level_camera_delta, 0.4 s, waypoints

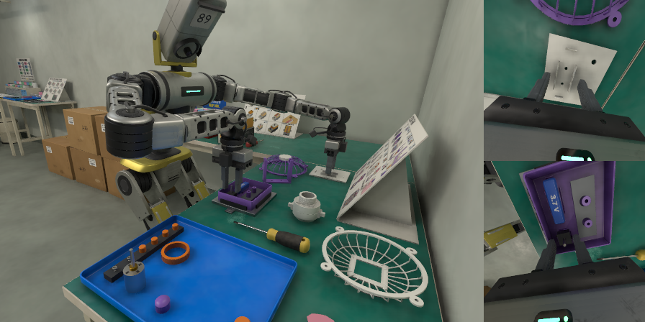R -21 321 689, 0 100 0, 86 0 -50, 34. L 362 339 923, 0 100 0, 50 0 86, 54. Base. Camera 375, 1 33 94, 100 -3 0

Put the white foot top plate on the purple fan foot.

R489458450 L499514500499500499460 B500500500
